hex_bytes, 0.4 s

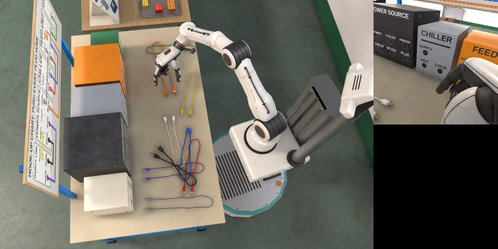R -70 1559 895, 2 87 -50, -95 -14 -29, 74, tips 22 0 178, 22 130 178, 9 62 106, -14 57 94, -30 56 85. Base. Camera 1683, 2 93 38, 100 -3 0

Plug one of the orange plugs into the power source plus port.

6F08AF9987F57F37EA90680289980280079F7FE800800800800800800800800800800800800
